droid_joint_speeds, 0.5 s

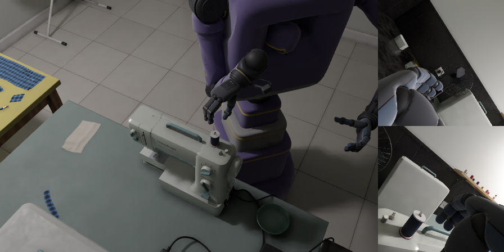R joints 17 -1 -19 138 110 115 -142, 379 -317 1091, 23 -37 -90, 27 -86 42, 50, tips 17 7 105, 26 73 107, 7 73 107. L joints 45 41 -75 89 27 25 125, 490 64 1014, -12 -98 17, -99 14 9, 83, tips 17 11 104, 26 -92 107, 7 -92 107. Torso joints 413. Camera 1028 -543 1897, -62 13 -78, 25 97 -4

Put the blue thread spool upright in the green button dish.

[0.15, -0.01, 0.29, 0.04, 0.60, -0.13, -0.16, 0.40, 0.000, 0.000, 0.000, 0.000, 0.000, 0.000, 0.000, 0.000, 0.000, 0.00, 0.00, 0.00, 0.00, 0.00, 0.00, 0.00, 0.00, 0.000, 0.000, 0.000, 0.000, 0.000, 0.000, 0.000, 0.000, 0.000, 0.000]
